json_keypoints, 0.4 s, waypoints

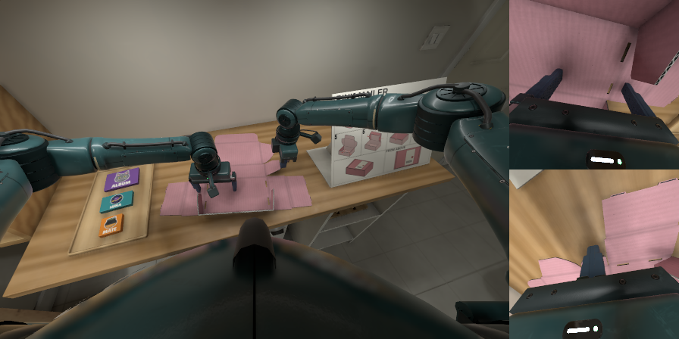R 543 -101 43, 5 -3 -100, -100 -8 -4, 0. L 459 128 16, 12 0 -99, -4 100 0, 109. Base. Head 0 50. Camera 103 1 532, 65 0 -76, 0 -100 0
{"right": {"points": [537.3, -97.8, 163.2, 552.8, -100.1, 43.8, 532.9, -101.7, 43.0]}, "left": {"points": [444.5, 127.1, 134.7, 456.0, 192.2, 15.6, 461.6, 63.1, 15.6]}, "base": [0.0, 0.0, 0.000], "head": [-0.001, 0.872]}

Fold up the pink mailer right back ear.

{"right": {"points": [527.5, -135.9, 142.0, 555.0, -116.6, 26.4, 535.3, -118.0, 23.2]}, "left": {"points": [444.7, 127.1, 117.8, 455.6, 193.2, -1.1, 461.8, 63.4, -1.7]}, "base": [0.0, 0.1, 0.000], "head": [0.002, 0.869]}
